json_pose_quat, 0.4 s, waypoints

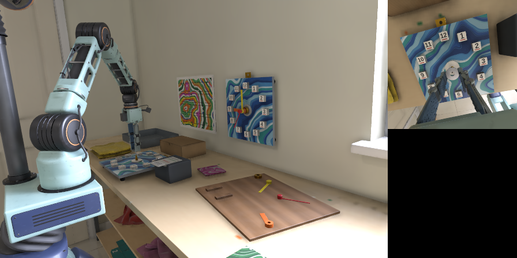R 390 388 104, 0 0 -100, 5 -100 0, 34. Base. Camera -68 -820 404, 54 82 -18, 83 -56 -7
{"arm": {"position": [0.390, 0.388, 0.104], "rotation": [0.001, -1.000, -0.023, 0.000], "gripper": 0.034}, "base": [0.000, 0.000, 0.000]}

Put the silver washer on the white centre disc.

{"arm": {"position": [0.389, 0.389, 0.083], "gripper": 0.000}}
